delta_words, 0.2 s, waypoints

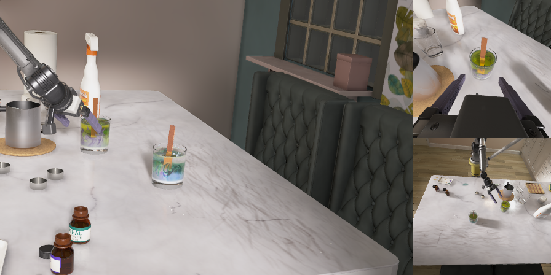R -281 423 1491, 23 61 76, 96 0 -29, 80. Camera 514, 3 28 96, 100 -9 0

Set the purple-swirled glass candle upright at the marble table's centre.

R left 3 up 30 near 10 tipaway 0
